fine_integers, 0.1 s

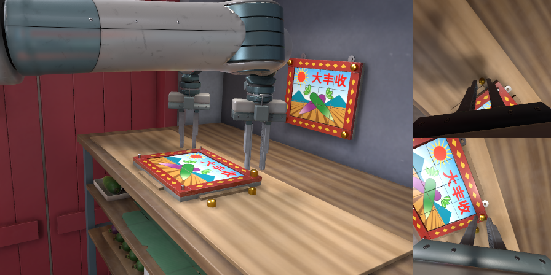R 714 -63 66, 0 0 -100, 91 -41 1, 27. L 668 249 44, 0 0 -100, 89 -45 0, 28. Base. Camera 190 -777 350, 46 86 -24, 89 -46 4
71402,-6284,6597,26347,16989,25,2675,66843,24862,4415,-26736,-16458,0,2835,0,0,0

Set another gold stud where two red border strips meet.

70173,-7998,7499,23817,20388,16,2675,66855,24855,4411,-26729,-16456,-4,2835,-1,5,-3
